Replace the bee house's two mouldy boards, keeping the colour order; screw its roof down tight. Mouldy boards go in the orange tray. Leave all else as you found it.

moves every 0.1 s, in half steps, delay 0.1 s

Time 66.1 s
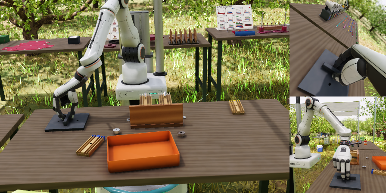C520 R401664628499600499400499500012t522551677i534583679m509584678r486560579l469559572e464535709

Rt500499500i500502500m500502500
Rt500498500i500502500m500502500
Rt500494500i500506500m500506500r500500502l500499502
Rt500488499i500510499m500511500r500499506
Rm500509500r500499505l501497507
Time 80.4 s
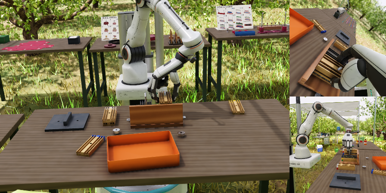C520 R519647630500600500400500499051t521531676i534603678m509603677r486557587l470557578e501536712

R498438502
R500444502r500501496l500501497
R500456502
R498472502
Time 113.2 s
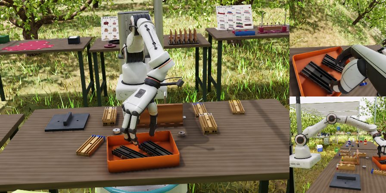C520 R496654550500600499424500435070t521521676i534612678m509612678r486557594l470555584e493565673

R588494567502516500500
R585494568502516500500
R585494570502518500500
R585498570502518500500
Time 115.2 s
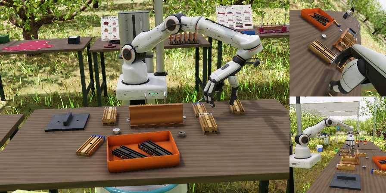C520 R585653626499600499400499492070t521521676i534612678m509612678r486557594l470556584e538570698

R573508580502516498500
R569512578502516498500
R562514572502514498500
R545516553502510498500
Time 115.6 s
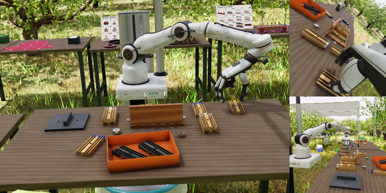C520 R603656644499600500400499505070t521521676i534612678m509612678r486557594l470556584e547580702

R526514533500508498500
R510508514
R501502506
hold
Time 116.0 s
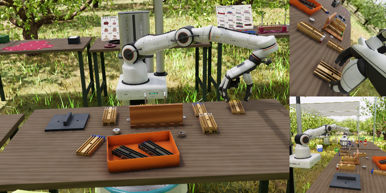C520 R608658650499600499401499510070t521521676i534612678m509612678r486557594l470556584e552587703

hold
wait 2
R496496501
R494496501
hold
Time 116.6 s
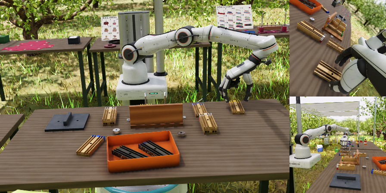C520 R608658650500600500400500510070t521521676i534612678m509612678r486557594l470556584e552587703

hold
hold
R501510506t500503500i500499500m500499500
R503524509500498500500t501510499i499496500m500496499r500500498l500500498
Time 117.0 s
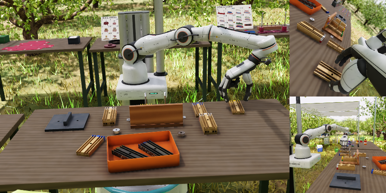C520 R608658650500600500400500510070t521521676i534612678m509612678r486557594l470556584e551586703

R503534507t500503500i500499500m500499500r500499500l500500501
R499534504t500510499i499495500m500495499r500500498l500500498
R498528502t499496501i500500501m500500501r500500501l500500501
R498516502t500500501i500498501m500498501
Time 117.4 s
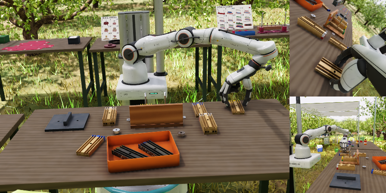C520 R609666651499600500400499509059t522529676i533608678m509609677r486557592l470555583e552589704

R498506502t500497501i500495500m500496501
R498500502
Ri500493500m500494500
Ri500495500m500495500
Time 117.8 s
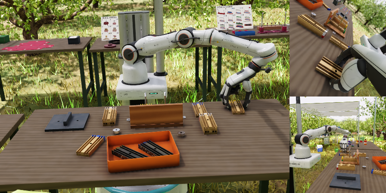C520 R609667651500600500400500509057t521526677i533604678m509605678r486557593l469555584e553589704

Ri500495500m500495500
Ri500499500m500494500
Rt500506499i500497499m500498499
Rt501516497i500494498m500496498r500500497l501501497
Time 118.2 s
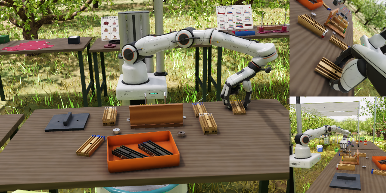C520 R609667651500600500400500509054t521525677i533600678m509600678r486557593l469555584e553589704

Rt501524496i499489498m499492497r500500496l501501496
R498486502t502524496i499488498m499490497r500500496
R496476501t502523496m499489497r500500496l501501496
R492474501i499487497r500500496
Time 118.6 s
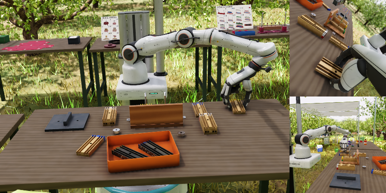C520 R609666651500600500400500509051t521528677i534600678m509600678r486557589l470556581e553589704

R484478499r500501496l501501497
R461472493r500501496l500501497
R437462489500498500500
R415452485t502523495r499501496l500501497
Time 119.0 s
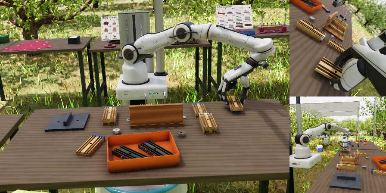C520 R603660650500600500400500509051t521528677i534599678m509600678r486558585l470558576e550582704

R406450481500498500500
R400450478500496502500r499501497l500501497
R400452480
R400454480502498502500r500502498
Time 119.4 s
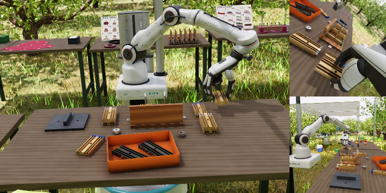C520 R583650645501600500400501506050t521528677i534599678m509600678r486559581l469559573e536560706

R398454478502498502500
R396456477499498504500
R400458478499496504500
R398458478
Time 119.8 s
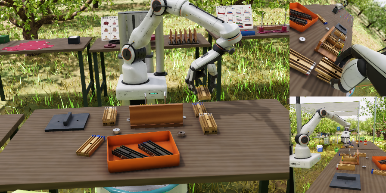C520 R564642641501600500400501504050t521528677i534599678m509600678r486560580l469559572e521546709

R396460477499498504500
R396462477499498504500
R397464475500498502500
R398470478500498502500
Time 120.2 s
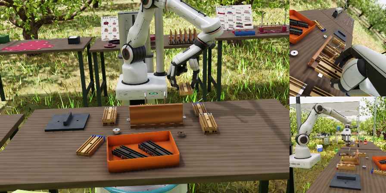C520 R539633635501600500400501502050t521528677i534599678m509600678r486560580l469559572e508538713

R402476478499498504500
R422488482499498504500
R445502488
R470510495
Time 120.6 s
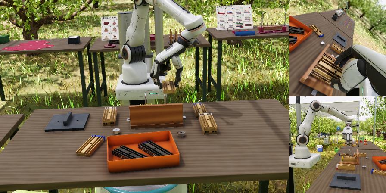C520 R521630631501600500400501500050t521528677i534599678m509600678r486560580l469559572e498533717

R488508498500498502500
R496504499
R498500500500500502500
hold
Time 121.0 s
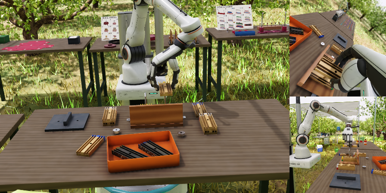C520 R518631630500600500400500499050t521528677i534599678m509600678r486560580l469559572e497533717

hold
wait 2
R495500503498502500500
R493504503498504500500
R494506501
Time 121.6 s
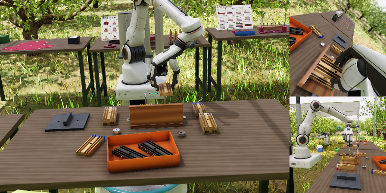C520 R518632630500600500400500500050t521528677i534599678m509600678r486560580l469559572e497533717

R496508501
R498508502
R498508502
R498508502
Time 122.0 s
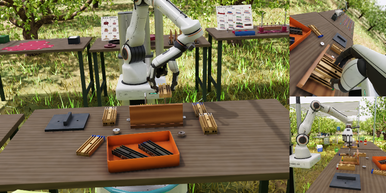C520 R518634630500600499400500501050t521528677i534599678m509600678r486560580l469559572e498534716

R498508502
R498508502
R498508502
R498508502
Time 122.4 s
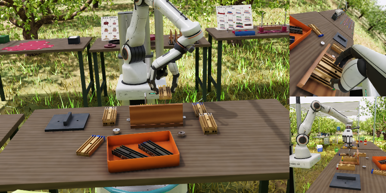C520 R518636630500600499400500501050t521528677i534599678m509600678r486560580l469559572e498534715

R497508504
R497508504
R497508504
R497510504
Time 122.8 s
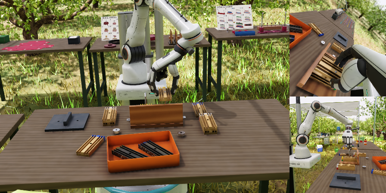C520 R518638630500600499400500501050t521528676i534599678m509600678r486560580l469559572e498534715

R498498502
hold
hold
hold
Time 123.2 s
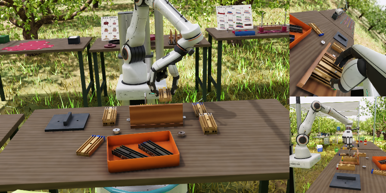C520 R518638630500600499400500501050t521528676i534599678m509600678r486560580l469559572e498534715

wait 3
R500498500
R500500498
Rt503523496i498487497r499501499
R500498502
R499498504
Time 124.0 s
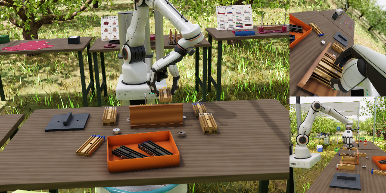C520 R518638630500600500400500501050t521528676i534599678m509600678r486560580l469559572e499534714

R499498504
R499498506
R497498504
R496498501
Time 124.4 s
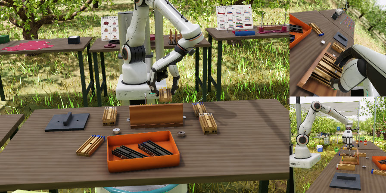C520 R518638630500600499400500501051t522528677i534599678m509600678r485561579l469559572e499534715

R494498501
Rt501524495i498487497m500490497
R498498500
R500502500
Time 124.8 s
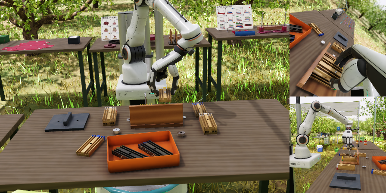C520 R518638630500600499400500501051t522528677i533599678m509599678r485561579l469559572e498534715

R500504502
R499506504
R497506504
R497508504
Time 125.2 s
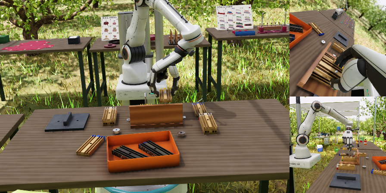C520 R518640630500600499400500501050t522528677i533599678m509599678r485561579l469559572e499534714

R497508504
R497508504
R497508504
R497508504
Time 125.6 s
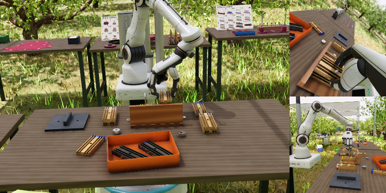C520 R518642630500600499400500501050t522528677i533599678m509599678r485561579l469559572e499535714

R497506504
R500504502
hold
R497498504t500524495
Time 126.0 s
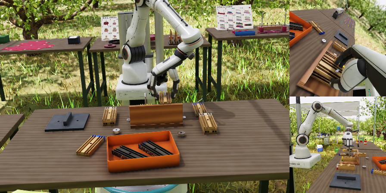C520 R518643630500600499400500501050t522528677i533599678m509599678r485561579l469559572e500535713

hold
R497500504
R498508502
R498518502
R498530502
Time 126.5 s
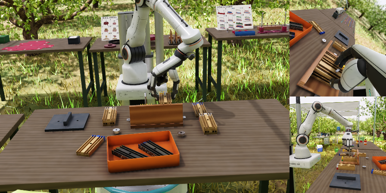C520 R518644630500600499400500501050t521528677i533599678m509599678r485561579l469559572e500535713

R498534502
R498536502
R498536502
R498532502
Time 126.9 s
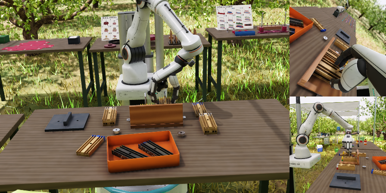C520 R518652630499600500400499501050t521528677i533599678m509600678r485561579l469559572e502537710

R498524502
R498514502
R498508502t501518497i499491498m500492498
R500504502t500506499i500497499m500497499
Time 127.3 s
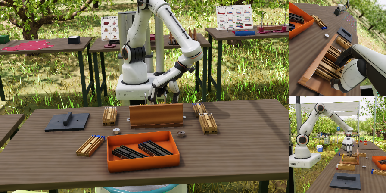C520 R518658630500600500400500501050t521528677i533599678m509600678r485561579l469559572e503538708

Rt500499500i500501500m500501500
R500498502t500499500i500501500m500501500
Rt500498500i500502500m500502500
Rt500498500i500502500m500502500
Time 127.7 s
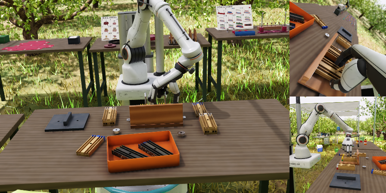C520 R518659630500600499400500501055t521526677i533602678m509602678r485561579l469559572e503539708

Rt500495500i500507500m500507500r500499502l500499502
Rt500497500r501496504l500500504
Rt501500500r500497509l501497507
Rr500499506l501499504
Rr500500504l501497507
